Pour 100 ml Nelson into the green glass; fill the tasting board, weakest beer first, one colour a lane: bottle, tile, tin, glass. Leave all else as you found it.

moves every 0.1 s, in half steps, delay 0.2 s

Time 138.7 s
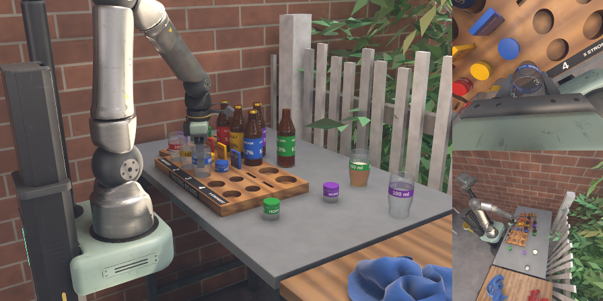C518 R476616564500600500500500400056e437497509

hold
hold
hold
hold
R500496500
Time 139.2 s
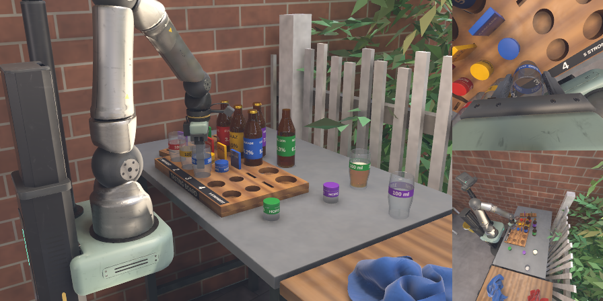C518 R476616564500600500500500400067e437497509

R500482500
R500464500
R498444499
R502434501
R510440506
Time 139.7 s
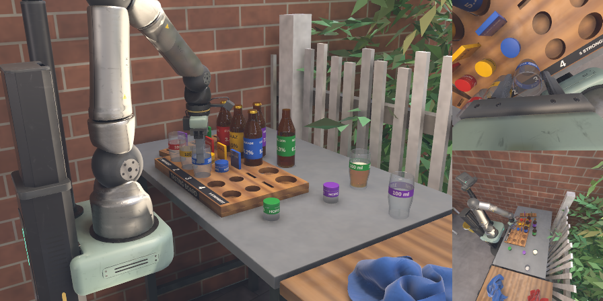C518 R476612564500600500500500400067e435496507

R522450515
R542452530500500496500
R561446541501498492497
R573444549501496487500
R578446548500494485491
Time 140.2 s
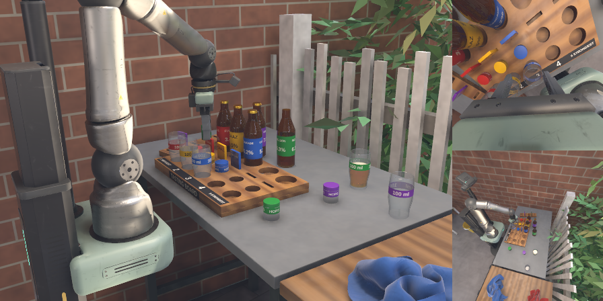C518 R483595569503600500500500400067e431496503

R578448546500494483500
R583452546500494483492
R586456545500494483500
R593464543502494484495
R597478538502494484500
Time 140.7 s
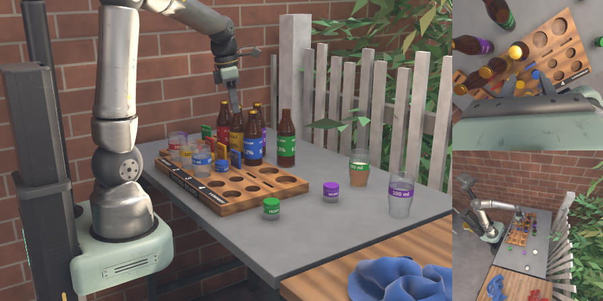C518 R505580582517599501505500400049e441497511

R598492539502494484500
R597500543502494484500
R593500543501494486500
R580504538502496490500
R563508531
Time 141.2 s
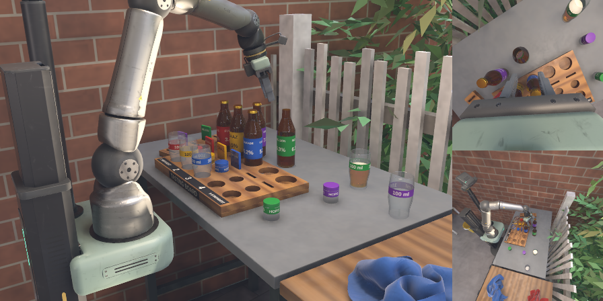C518 R531576593531595503511500401044e455502522

R538512519501500496500
R516514509
R503508503
R500504500
hold
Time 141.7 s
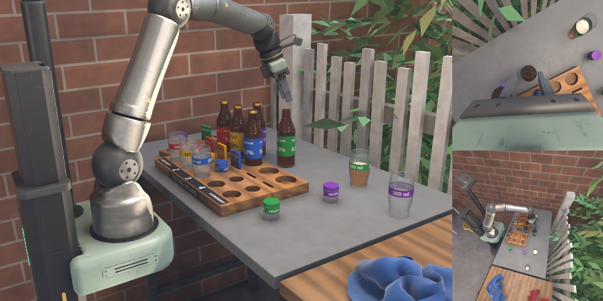C518 R543578599534594504512500401044e464507530

hold
hold
R500516500500498500500
R502534501
R502542501
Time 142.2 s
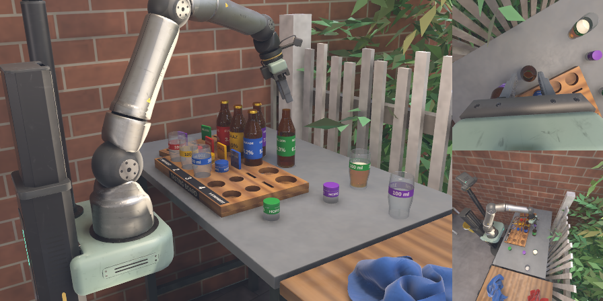C518 R543579599534594504512500401044e464507530

R500542500499500502500
R500536500
R500530500
R498516499
hold
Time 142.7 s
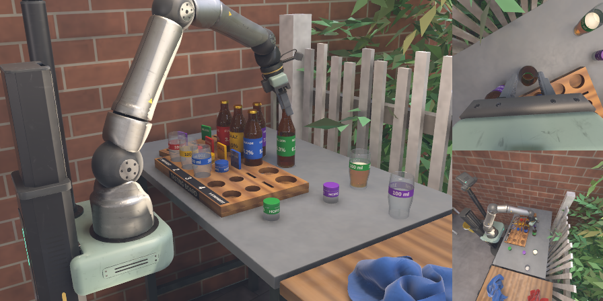C518 R544590599533594504513500401044e466508531

hold
R499500502500500500472
hold
hold
hold
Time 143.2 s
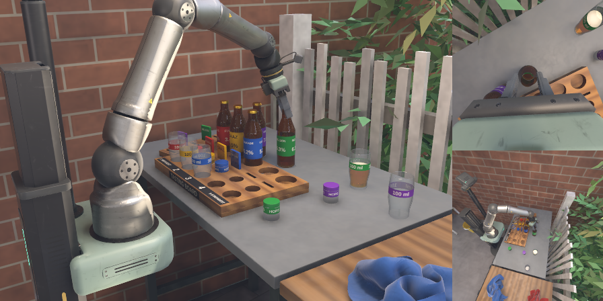C518 R543591599534594504513500401027e466509532

hold
hold
R499488497
R497476490
R494460467
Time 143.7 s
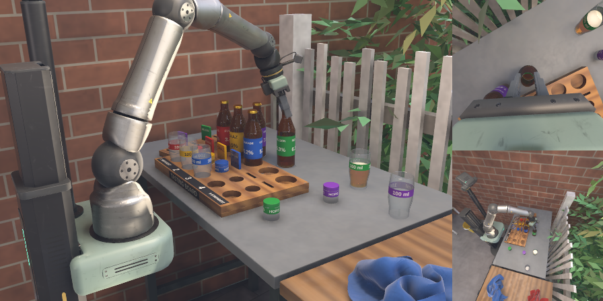C518 R543591599533594504513500401027e466509532

R486450443
R477450422
R468458414
R455472413
R443486421
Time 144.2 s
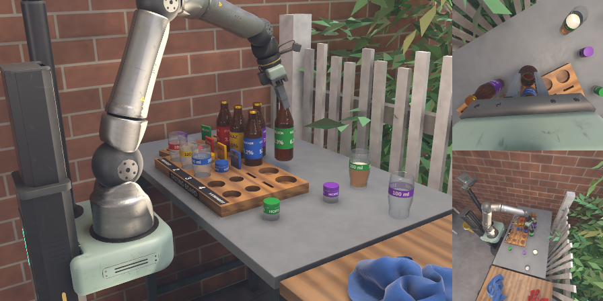C518 R539580585533594504513500401027e459503523

R446500440
R459508458
R477516478
R492518493
R500514500
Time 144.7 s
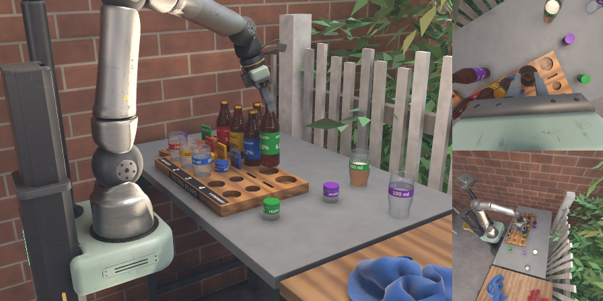C518 R527579568534594504513500401027e442497509

hold
hold
hold
hold
hold
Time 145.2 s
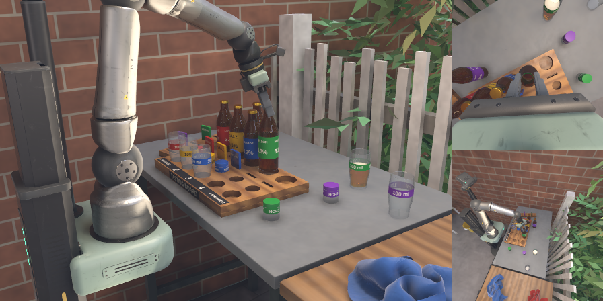C518 R526582568533594504513500401027e442497509

R500502500
R502506501
R502508501
R500508500
R498508499
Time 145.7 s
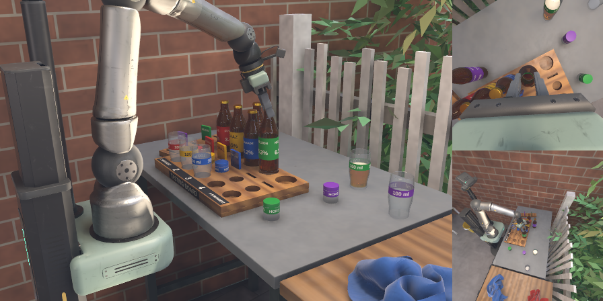C518 R527583568533594504513500401027e442497509

R498508499
R500506500
R500506500
R500508500
R500508500
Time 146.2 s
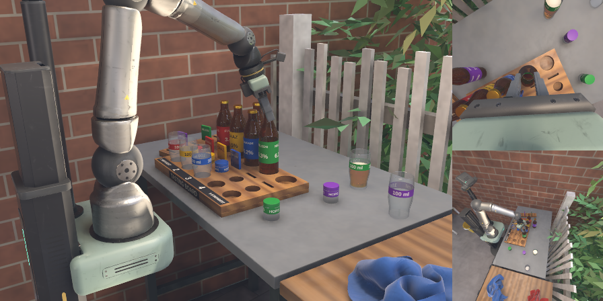C518 R526586568533594504513500401027e443497510

R500508500
R498508499
hold
hold
R500500500500500500510
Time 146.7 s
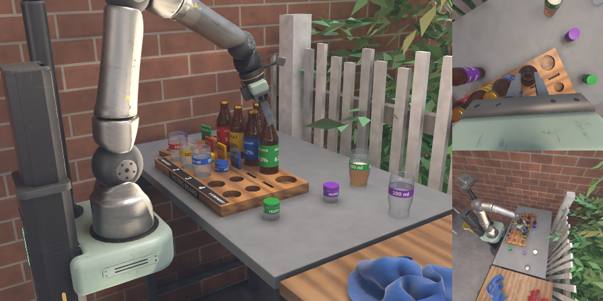C518 R526588568534594504513500401027e444498510

R500500500500500500508
hold
hold
hold
hold
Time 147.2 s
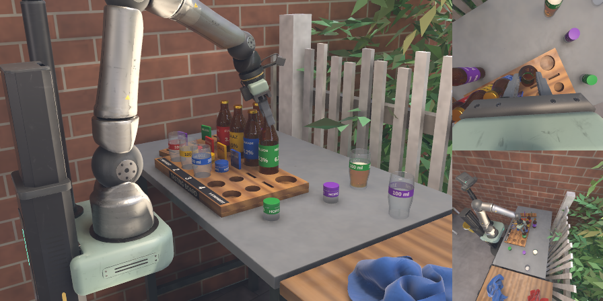C518 R526588568534594504513500401035e444498510

R500496500
R500482500
R500468500
R499462504
R495462513
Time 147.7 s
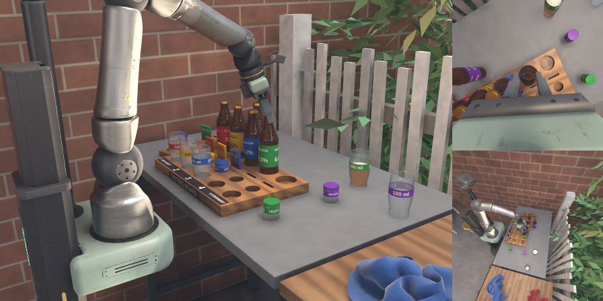C518 R526585568534594504513500401035e443497510

R483464538500498500500
R469470563500494500500
R460476583499490502500
R460482594499488504500
R461490598499484504500
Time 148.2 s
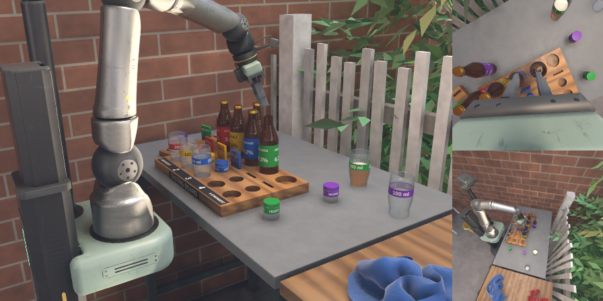C518 R523577576534594505515500401035e442497510

R462494601500480504508
R463498599500480504500
R463504599499480504515
R462506601499480504500
R461508598500480504508
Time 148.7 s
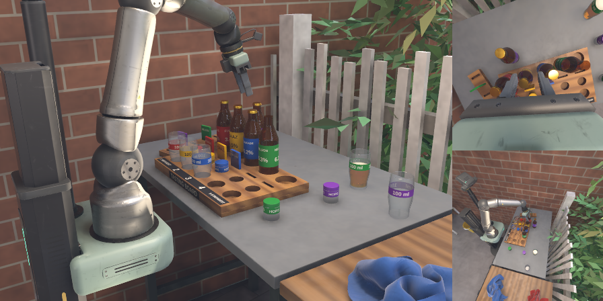C518 R511574605528595509532500405050e449500521

R457510597500480504500
R454512594499480504508
R449522590499480504500
R445534584499480504500
R444548575499480504500
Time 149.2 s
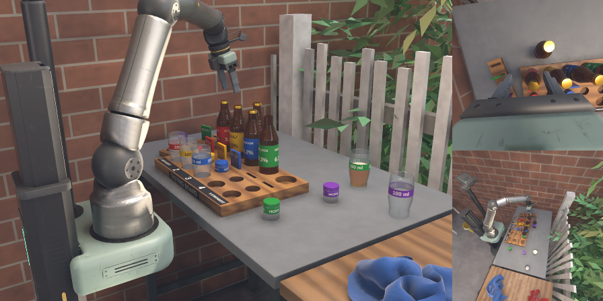C518 R499577632522597512549500413066e457508538

R446560567499480504500
R446570556499482504500e510536549
R448574550499484504500
R454574544499488502500
R460568536500492500500
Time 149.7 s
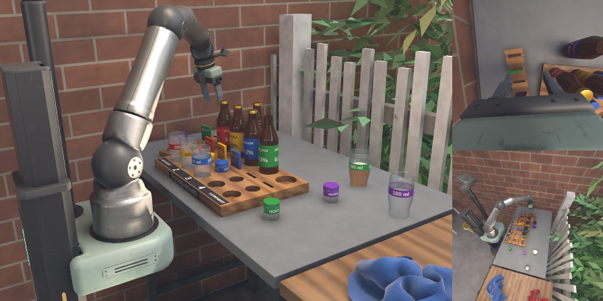C518 R484592651516598514564500423066e459518554

R473552524
R489534511
R497516503
hold
hold
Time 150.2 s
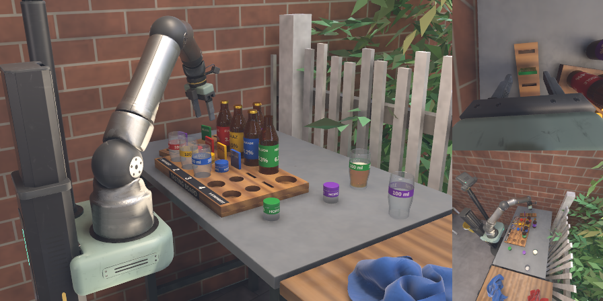C518 R476606658516598514568500426066e459525563

R500500500
hold
hold
R501512503
R503524503
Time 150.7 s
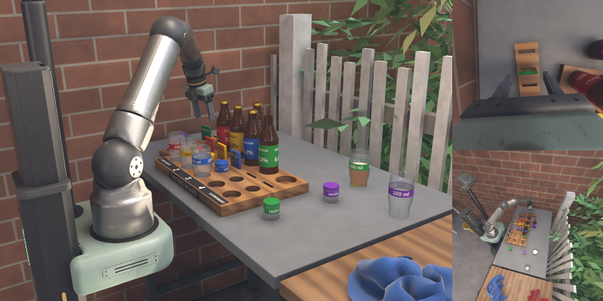C518 R476607658515598514568500426066e459525563

R503536503
R502540501
R502538501
R502534501
R500528500
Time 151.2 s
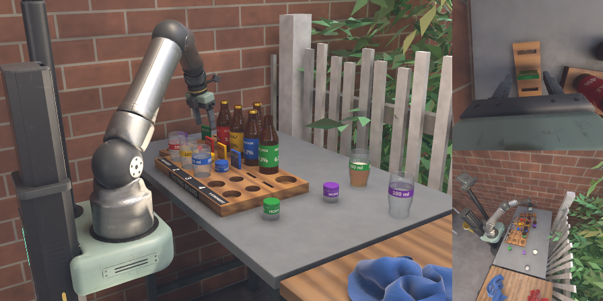C518 R477615658515598514568500426066e459527565

R500520500
R500510500
hold
hold
R500500500499500502475
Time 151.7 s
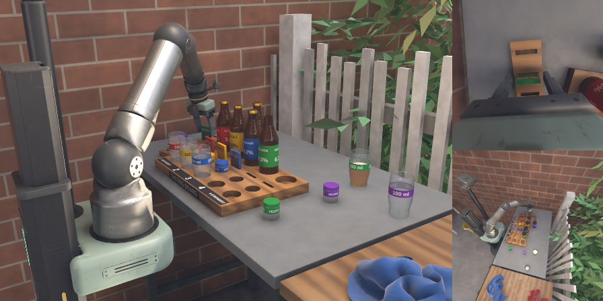C518 R477621658515598514568500426066e460529567

hold
hold
hold
hold
hold
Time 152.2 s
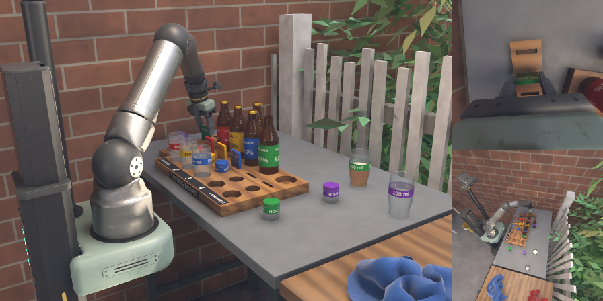C518 R477621658515598514568500426048e460529567

R500484500
R499466497
R498456484
R496456466500502500500
R494452439
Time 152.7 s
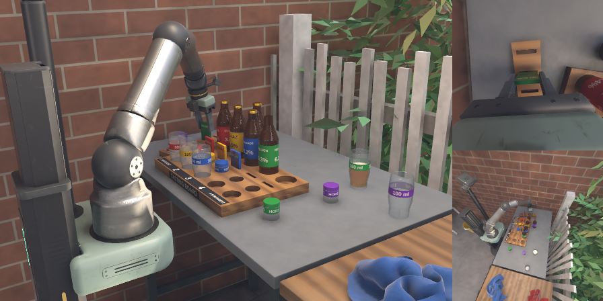C518 R477616658515598514568500426048e460528566

R493446420498504499500
R494446407498506499500
R495450405500506500500
R500454403500506500500
R505458401497506501500
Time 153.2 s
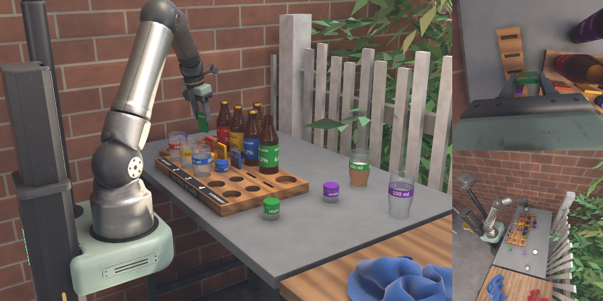C518 R475602638516598514565500424048e456513549

R514468400497506501500
R524476397497508501500
R534486399500508500500
R541496402500506500500
R545502404498506499500
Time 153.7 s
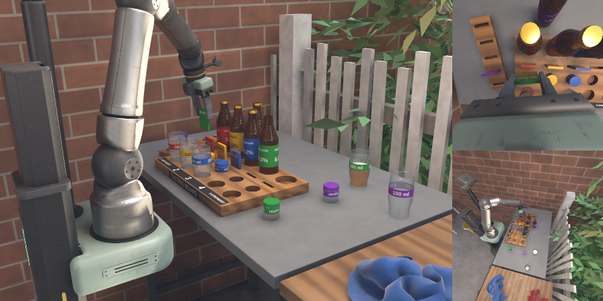C518 R479593611516598513560500420048e447501526

R549504403497508501500
R549504403500508500500
R548504405500508500500
R550506406498506499500
R553514409498506499500
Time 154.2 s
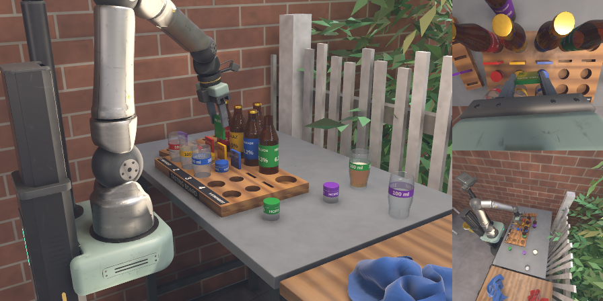C518 R492594584517598512555500416048e438497510

R558530420500506500500
R563546435500506500500
R558562456
R546568475498502499500
R526556489
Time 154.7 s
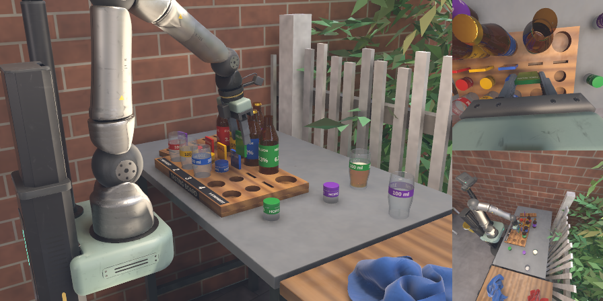C518 R507602562517598511550500413048e437497506

R508538497
R500518500
hold
hold
hold
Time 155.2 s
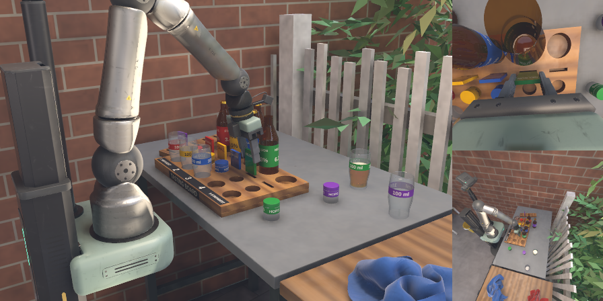C518 R512613560518598510550500413048e447498511

hold
R500502500
R500504500
R500508500
R500510500
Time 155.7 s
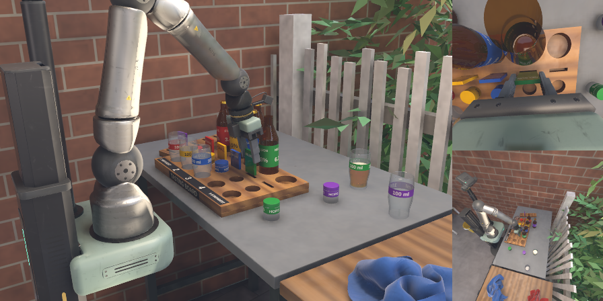C518 R512613560518598510550500413048e447498511

R500510500
R500510500
R500510500
R500510500
R500510500
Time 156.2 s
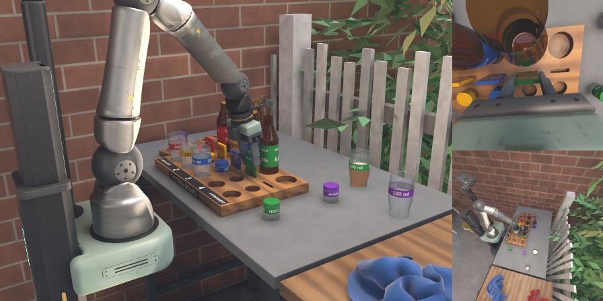C518 R512616560518598510550500413048e448498512

R500510500
R500508500
R500508500
R500508500
hold
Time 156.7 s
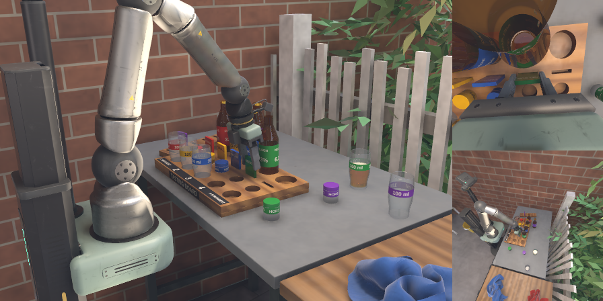C518 R512618560518598510550500413048e450499513

hold
R500500500500500500510
hold
hold
hold
